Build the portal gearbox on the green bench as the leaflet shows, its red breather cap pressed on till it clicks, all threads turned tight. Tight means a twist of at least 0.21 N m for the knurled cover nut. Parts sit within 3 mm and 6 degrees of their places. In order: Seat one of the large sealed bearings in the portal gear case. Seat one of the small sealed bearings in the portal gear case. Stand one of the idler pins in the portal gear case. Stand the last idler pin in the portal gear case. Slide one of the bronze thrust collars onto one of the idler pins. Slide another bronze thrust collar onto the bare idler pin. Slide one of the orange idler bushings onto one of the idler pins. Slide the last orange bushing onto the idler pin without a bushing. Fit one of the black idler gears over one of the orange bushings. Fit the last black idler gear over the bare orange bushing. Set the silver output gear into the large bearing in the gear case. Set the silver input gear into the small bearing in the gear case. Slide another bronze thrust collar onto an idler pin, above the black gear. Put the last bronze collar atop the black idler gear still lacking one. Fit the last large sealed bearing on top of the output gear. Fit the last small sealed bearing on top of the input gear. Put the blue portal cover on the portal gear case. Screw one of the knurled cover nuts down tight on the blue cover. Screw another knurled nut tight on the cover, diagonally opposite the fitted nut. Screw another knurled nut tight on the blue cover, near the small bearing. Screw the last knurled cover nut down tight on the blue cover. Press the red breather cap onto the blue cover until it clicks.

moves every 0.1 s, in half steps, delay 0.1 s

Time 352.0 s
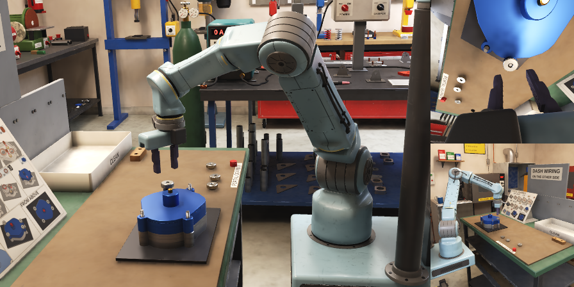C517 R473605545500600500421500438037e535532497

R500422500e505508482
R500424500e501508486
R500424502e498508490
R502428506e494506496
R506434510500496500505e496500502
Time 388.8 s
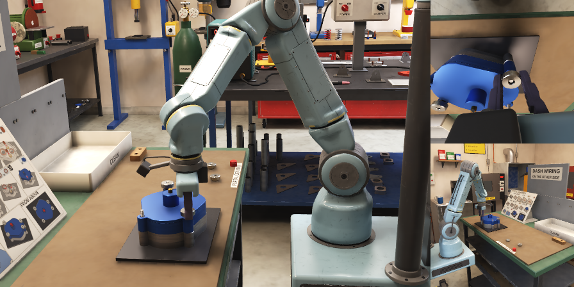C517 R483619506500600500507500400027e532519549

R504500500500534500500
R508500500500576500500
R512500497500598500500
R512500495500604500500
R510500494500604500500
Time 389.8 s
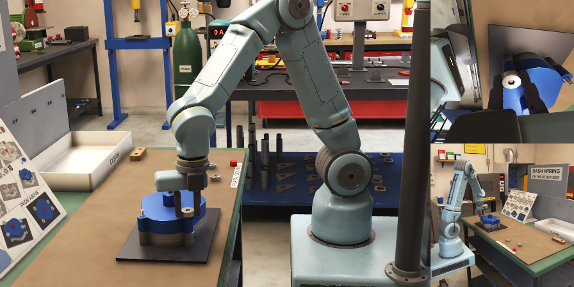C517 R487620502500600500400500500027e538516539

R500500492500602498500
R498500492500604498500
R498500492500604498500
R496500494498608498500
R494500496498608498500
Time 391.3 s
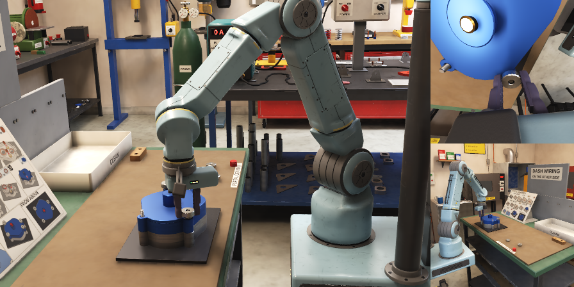C517 R480620502500600501600500506027e540518524

R506502510498610500500e515500481
R508502510498612500500e515500479
R510502508498610500500
R510502506498610500500
R512502503498612500500
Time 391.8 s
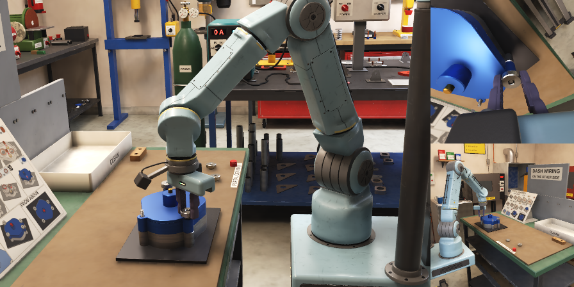C517 R482620505500600501554501416027e544518520

R512502501498608500500
R510502500498576500500
R504502500498532500500
hold
hold
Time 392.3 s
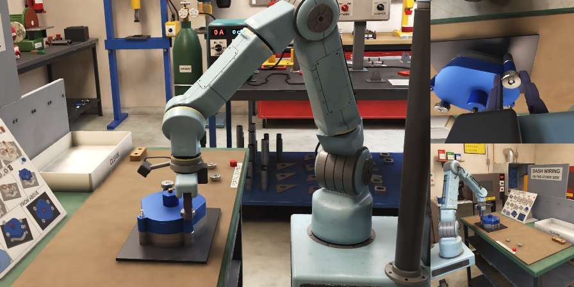C517 R484620506500600500503500400027e547518517

R502502500500508500500
R502502500500514500500e509506472
R502502500500512500500
hold
hold
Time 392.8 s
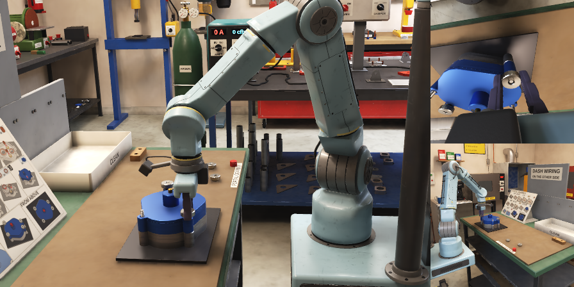C517 R484620506500600500496500400027e548518514

R500502500500502500510
hold
hold
hold
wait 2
R500492500
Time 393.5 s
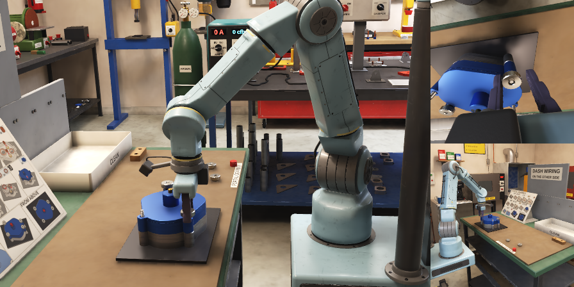C517 R484620506500600500495500400037e548518514

R500480502e514498499
R500456502e526494499
R500436500e534490502
R500426502e536490504
R500426500e534494502
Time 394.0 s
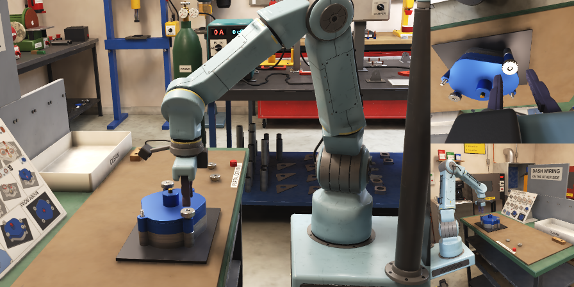C517 R484607506500600500495500400037e555516514

R500428500e530494503
R500428502e526496499
R500426502e524498495
R502426500e522500489
R500426502e517502485
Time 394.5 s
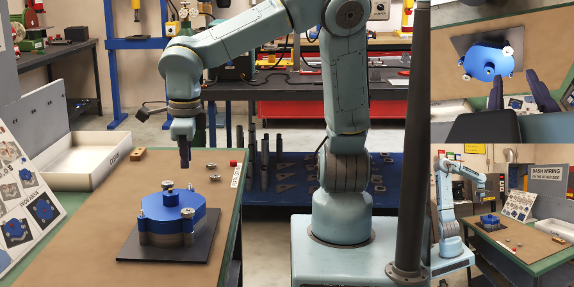C517 R484586506499600499495499400037e563515514

R500430510502496498500e514502491
R506452534502482498500e509492526
R509482560500462500505e507480566
R510512578500438500500
R512536584502416500500
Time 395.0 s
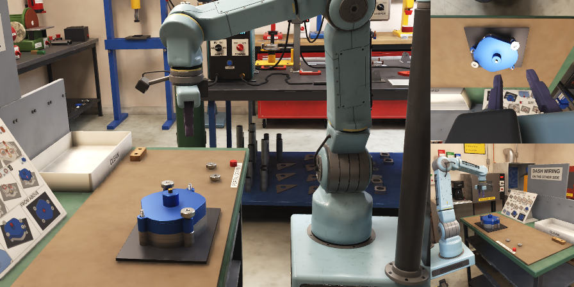C517 R486577518500600500524500403042e566512526

R512546586502408500500
R512546586500410500500
R512542580500416500500
R511540574502420500500
R509536566502426500500
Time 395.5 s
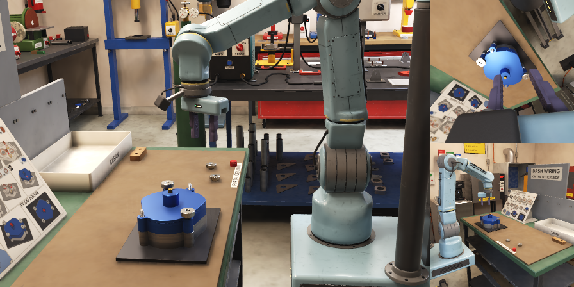C517 R489589540500600500587500452042e565510545

R509534564502430500500
R509532562500434500500
R509532560500434500500
R509532560502434500500
R509534562502434500500
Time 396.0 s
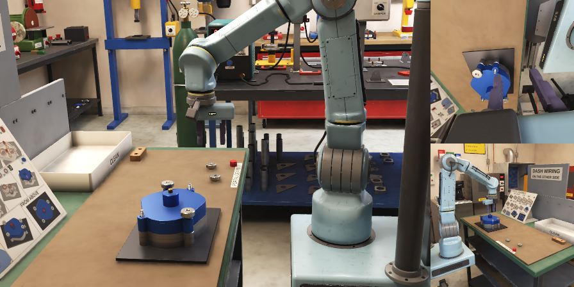C517 R492599557500600500599500514042e563510541

R509534562502434500500
R509532560502434500500
R509532562502434500500
R507534562500434500500
R509534564500430500500
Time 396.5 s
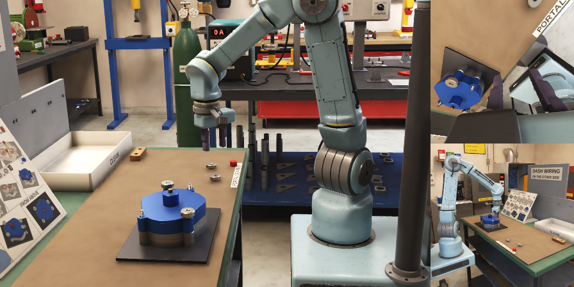C517 R494608574500600500572500570042e553512539

R509534566502430500500
R511534564502432500500
R509534562502432500500
R509536566502432500500
R511542570502434500500
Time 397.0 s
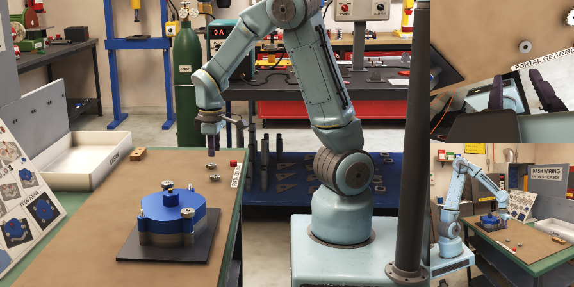C517 R497618591500600500514500599042e541515546

R508550552500454500500
R503552524
R500540504
R500524500
R500508500
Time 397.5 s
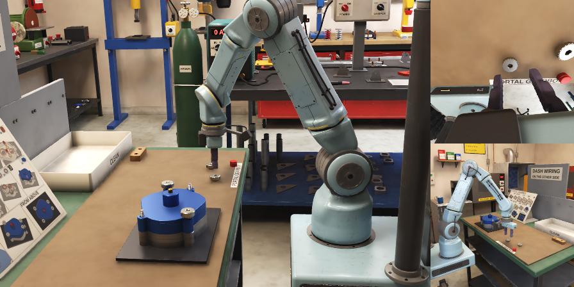C517 R498629599500600500494500600042e531520552

hold
hold
R500500500
R500502500
R500516498
R498532496e474514501
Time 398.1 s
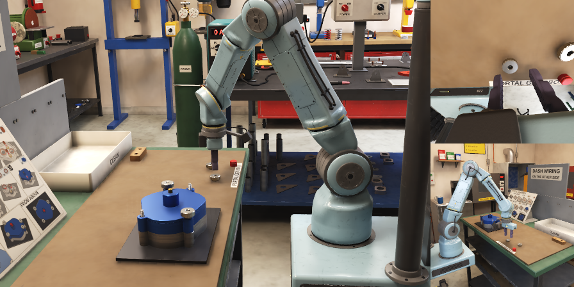C517 R498631598500600500494500600042e530520552

R498538498e468516503
R498536500
R500526504
R500514504
hold
